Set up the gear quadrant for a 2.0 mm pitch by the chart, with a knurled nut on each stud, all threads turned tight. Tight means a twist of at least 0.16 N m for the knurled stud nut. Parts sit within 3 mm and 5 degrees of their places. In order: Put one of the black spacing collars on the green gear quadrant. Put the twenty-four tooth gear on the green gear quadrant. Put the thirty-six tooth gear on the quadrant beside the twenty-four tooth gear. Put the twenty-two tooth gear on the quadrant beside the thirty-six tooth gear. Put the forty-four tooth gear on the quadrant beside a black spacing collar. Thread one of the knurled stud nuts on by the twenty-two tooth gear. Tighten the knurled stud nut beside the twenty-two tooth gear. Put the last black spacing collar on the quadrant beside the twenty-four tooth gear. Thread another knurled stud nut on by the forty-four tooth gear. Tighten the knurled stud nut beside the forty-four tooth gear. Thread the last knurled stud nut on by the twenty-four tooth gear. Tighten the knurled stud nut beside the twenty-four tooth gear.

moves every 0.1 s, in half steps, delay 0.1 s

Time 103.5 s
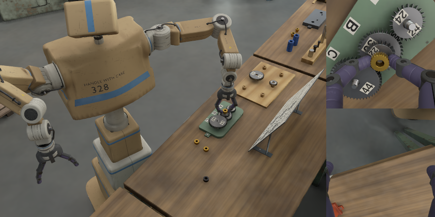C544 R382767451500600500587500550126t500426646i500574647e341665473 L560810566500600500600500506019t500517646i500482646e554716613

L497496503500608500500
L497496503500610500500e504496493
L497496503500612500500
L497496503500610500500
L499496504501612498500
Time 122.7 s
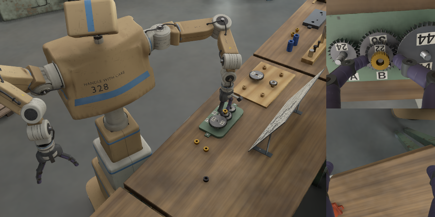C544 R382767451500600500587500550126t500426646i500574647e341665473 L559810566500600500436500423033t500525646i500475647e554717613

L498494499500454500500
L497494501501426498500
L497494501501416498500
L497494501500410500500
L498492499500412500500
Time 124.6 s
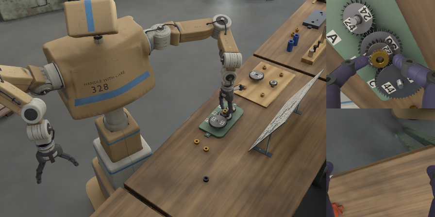C544 R382767451500600500587500550126t500426646i500574647e341665473 L559808565499600500536501407033t500525646i500475647e554717613

L483472463
L475476438t500501500
L467486417500498500500e517488413
L463492405500496500500e512480396
L462494400500490500500e504472389
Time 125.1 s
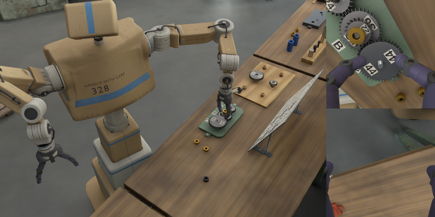C544 R382767451500600500587500550126t500426646i500574647e340666474 L555803555499600500536500407039t500528646i500472647e556717602

Re503498497 L461496404500486500500e494470388
L462496402500484500500e485472389
L462496400498484499500
L462496402498484499500
L460498402498482499500e455490396
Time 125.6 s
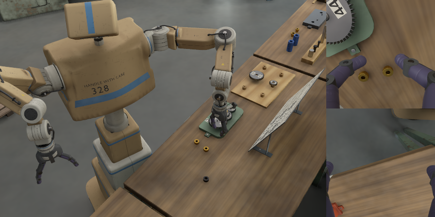C544 R382767450500600500587500550126t500426646i500574647e340666474 L545803525500600501547501412039t500528646i500472647e553711572

L463498405498484499500
L464496403498484499500
L462498402500484500500
L464500403498484499500
L465508405499484497500
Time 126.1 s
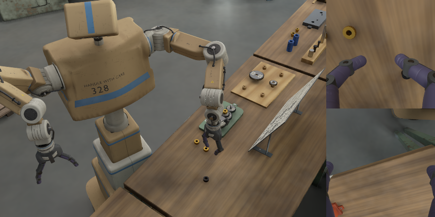C544 R382767450500600500587500550126t500426646i500574647e340665474 L534803497499600501561501421039t500528646i500472647e539711545

L466518414499484497500
L475534438498484499500
L490548469498484499500
L498546489496484499500
L502532501497484497500
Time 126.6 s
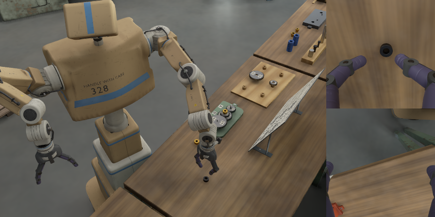C544 R382767450500600500587500550126t500426646i500574647e340665474 L527811477499600502572502431039t500528646i500472647e512722526

L502518507499490497500
hold
hold
hold
hold
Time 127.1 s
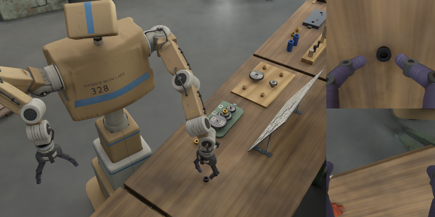C544 R382767450500600500587500550126t500426646i500574647e340665474 L527816476500600501577500437039t500528646i500472647e509727525

hold
L501510504500498500500
L500518500
L499520497
L499522502t500495500i500505500
L501518504t500495499i500506499
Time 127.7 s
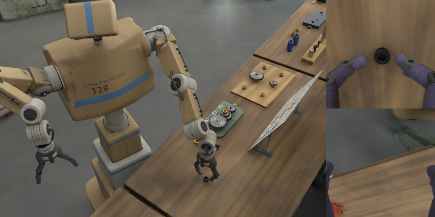C544 R382767450500600500587500550126t500426646i500574647e340665474 L527819475500600501578501437039t500528646i500472647e505731525

L500512506t500496500i500504500
Lt500495498i500507498
Lt500491497i500513496
Lt500496500i500504500
Lt500503501i500497501
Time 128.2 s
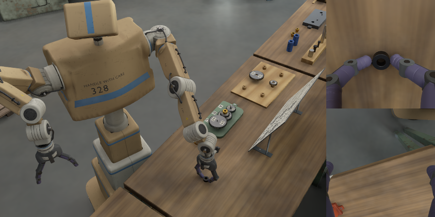C544 R382767450500600500587500550126t500426646i500574647e340665474 L527823475500600501578500437022t500520645i500481645e504733525

Lt500499500i500504499
Lt500493498i500513496
Lt500488496i500518493
Li500516494
Lt500488496
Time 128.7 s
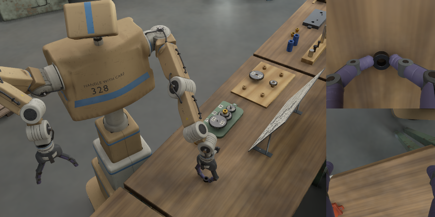C544 R382767450500600500587500550126t500426646i500574647e340665474 L527822475500600501578500437019t500519645i500484645e504733525

hold
hold
L499482508i500516494
L499466508e518470498
L502446511500498500500e532452500
L505432521e551438511
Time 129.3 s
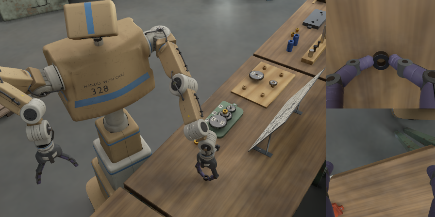C544 R382767450500600500587500550126t500426646i500574647e340666474 L527818475500600500578500437019t500519645i500483645e506730525

L513428547e594428534
L522434571
L531452587
L536476597501500503500e590468577
L539490602e578474582
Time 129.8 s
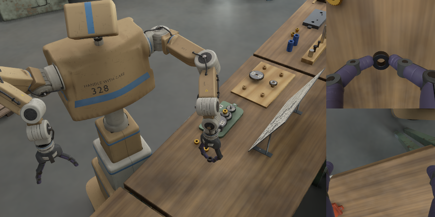C544 R382767450500600500587500550126t500426646i500574647e340665474 L532803487501600500578499438019t500519645i500483645e532713538

L538498604e564486583
L537500602
L538500604
L539498602
L538498600
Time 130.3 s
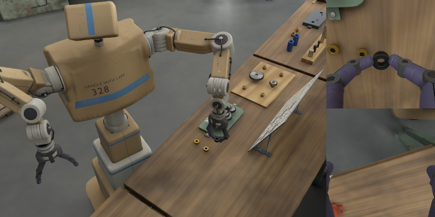C544 R382767450500600500587500550126t500426646i500574647e340666475 L544802517500600500578500438019t500519645i500483645e550709563

L538498600
L538498598
L538498600
L536498597e506502593
L536498597e497504588
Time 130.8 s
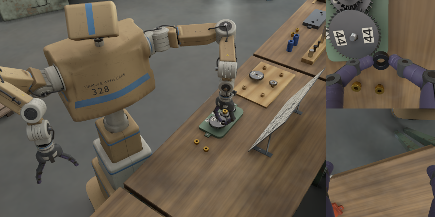C544 R382767451500600500587500550126t500426646i500574647e340666475 L554802541500600500578500438019t500519645i500483645e556710590

L536498597e493514588
L538498600
L536498597
L531502583
L525506568
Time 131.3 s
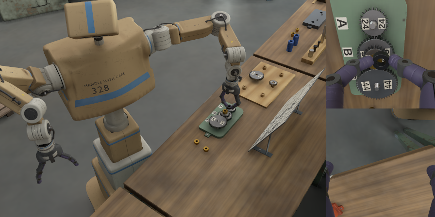C544 R382767451500600500587500550126t500426646i500574647e340665474 L565803570499600500578501438019t500519645i500483645e553714615

L515512543
L508514526
L502508511
hold
hold
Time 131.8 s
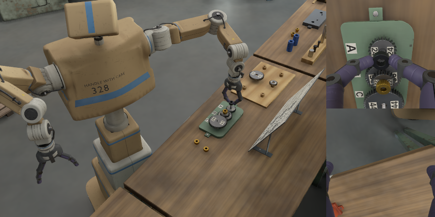C544 R382767451500600500587500550126t500426646i500574647e341666474 L569806578499600500578501438019t500519645i500483645e550717623

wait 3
L498500499
L497502497
L498502495
L497502497
L498504499
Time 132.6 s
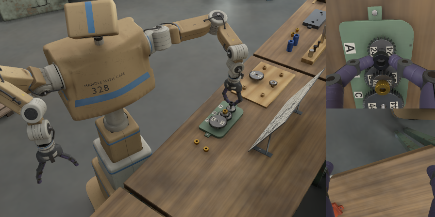C544 R382767451500600500587500550126t500426646i500574647e341665474 L569807578500600501578501438019t500519645i500483645e550717622

L497506501
L497506501
L497506501
L497506501
L498504499
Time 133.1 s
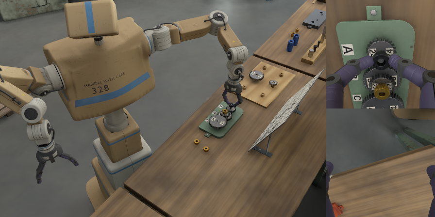C544 R382767451500600500587500550126t500426646i500574647e341665474 L569810578500600501578501438019t500519645i500483645e551717621

L498504499
L497506501
L497508501
L497506501
L497506501
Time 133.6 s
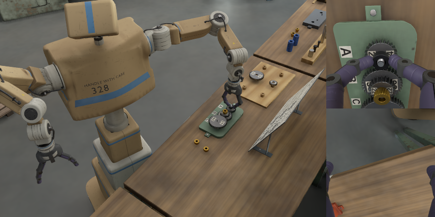C544 R382767451500600500587500550126t500426646i500574647e341665474 L569812577500600501578501438019t500518645i500483645e551717620

L497506501
hold
hold
Lt500492497i500512496
Lt500497499i500504499
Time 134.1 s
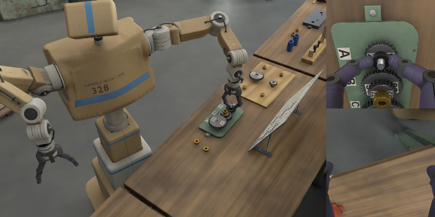C544 R382767451500600500587500550126t500426646i500574647e341665474 L569814578500600500578500438019t500518645i500483645e551717620

Lt500501500i500499500
Lt500503500i500497500
Lt500503500
Li500498500
Lt500502500
hold
Lt500502500i500498500
Lt500502501
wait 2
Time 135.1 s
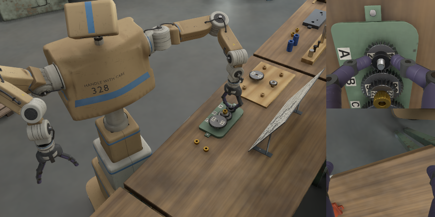C544 R382767451500600500587500550126t500426646i500574647e341665474 L569814578500600501578501438026t500522645i500479645e551717620

L497484501i500499501
L496468499
L490456486
L479452468t500505500i500495500
L464462445
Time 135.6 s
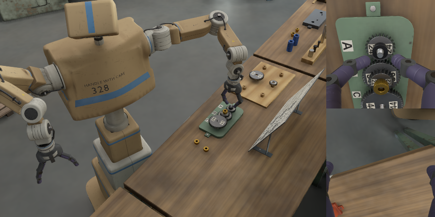C544 R382767451500600500587500550126t500426646i500574647e341665474 L568807575500600500578500438029t500523645i500478646e551716621

L453478427i500495500
L450490419
L448494419t500501501
L446496418e515482414
L446496416
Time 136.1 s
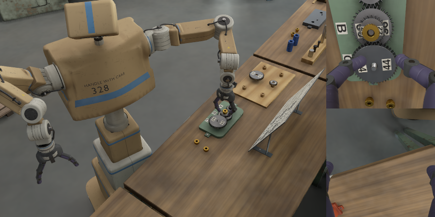C544 R382767451500600500587500550126t500426646i500574647e341665474 L555803555500600501578501438039t500528646i500473646e555713605

L448496419
L446498416
L446498416
L448498419
L448504419
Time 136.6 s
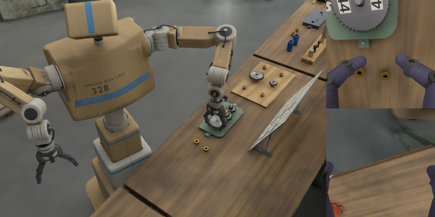C544 R382767451500600500587500550126t500426646i500574647e341665474 L541803531500600501578501438040t500529646i500473646e555711579

L452514424
L465532448e476518435
L481544470e481522456
L493540489498502499500
L497528501
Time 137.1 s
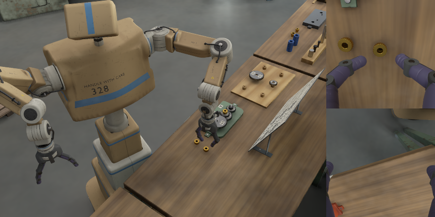C544 R382767450500600500587500550126t500426646i500574647e340666474 L532811516500600501578501438040t500529646i500473646e549715560

L499516504
hold
hold
hold
L497508501
L495520502
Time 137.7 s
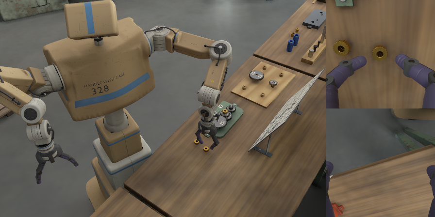C544 R382767450500600500587500550126t500426646i500574647e340666474 L531814516500600501578500437040t500529646i500473646e548717559

L495526502
L497526503t500495500i500504501
L499520502
L499512502t500499499i500501500
L499504502t500495498i500506498
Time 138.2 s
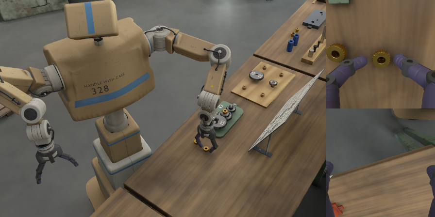C544 R382767450500600500587500550126t500426646i500574647e340666474 L531821516500600501578501437034t500525646i500475647e547721558

Lt500499500i500502500
hold
Lt500497501i500503501
Lt500496500i500505500
Lt500495500i500505500
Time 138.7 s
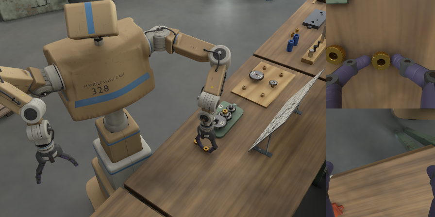C544 R382767450500600500587500550126t500426646i500574647e340666474 L531822516500600501578500437028t500523646i500478647e547722558

Li500502500
Lt500495498i500507497
Lt500491496i500515494
Lt500487495i500520492
hold
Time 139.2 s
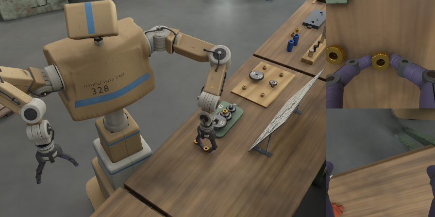C544 R382767450500600500587500550126t500426646i500574647e340666474 L531822516500600501578500437021t500519646i500482646e547722558

hold
L499482502
L499466504
L502448507
L506436515
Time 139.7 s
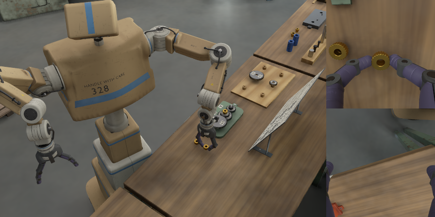C544 R382767450500600500587500550126t500426646i500574647e340666474 L531817516500600500578500437020t500519646i500482646e548720558

L515430535
L529438558
L538458579
L542480588
L543492591e518498591
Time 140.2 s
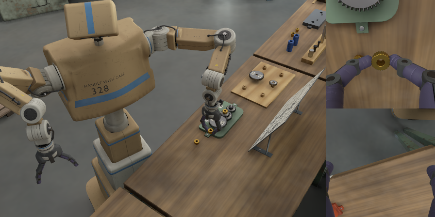C544 R382767451500600500587500550126t500426646i500574647e340666474 L538803530500600500578500437020t500519646i500482646e554711573

L543498589e511500591
L538502581500500500500e505502584
L529506563
L519510543
L510512527
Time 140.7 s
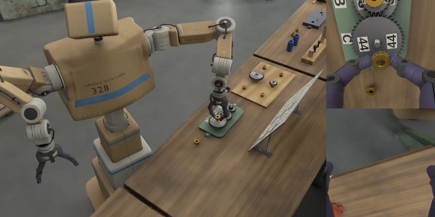C544 R382767451500600500587500550126t500426646i500574647e340666474 L548804551500600499578500437020t500519646i500482646e556712597

L504506512
L501500504
hold
hold
L496498501
L496504501
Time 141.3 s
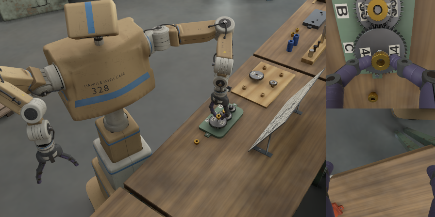C544 R382767451500600500587500550126t500426646i500574647e340666474 L549806553500600500578500437020t500519646i500482646e556713600

L496506499
L496508499
L497508501
L497508501
L497506501
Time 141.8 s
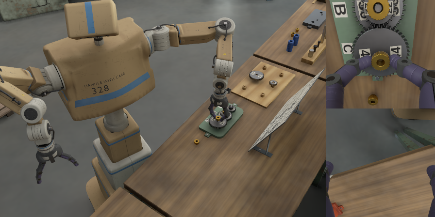C544 R382767451500600500587500550126t500426646i500574647e340666474 L549808553500600500578500437020t500519646i500482646e556714599

hold
L497496501
hold
hold
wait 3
L499498502500546500500
